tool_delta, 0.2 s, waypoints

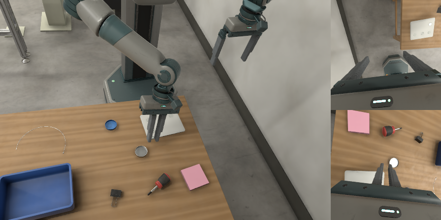R 58 718 443, -7 94 -33, -95 -16 -27, 18. L 323 532 703, 0 100 0, -94 0 -33, 128. Camera 773, 11 78 62, 99 -14 0

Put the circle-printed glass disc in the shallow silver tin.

R514540521493512502498 L500500500500500500500
